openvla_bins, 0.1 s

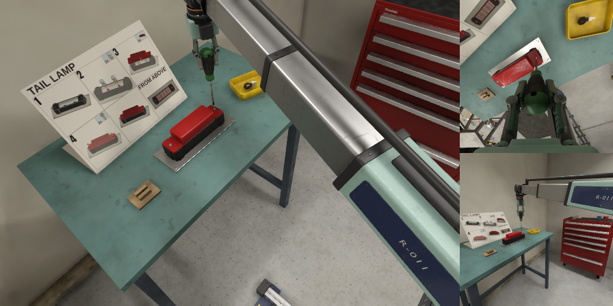R -63 -258 838, 7 63 78, 94 -30 16, 33. Base. Camera 733, -7 -62 -78

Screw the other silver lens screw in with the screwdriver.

128 129 131 128 128 128 48 128 128 128
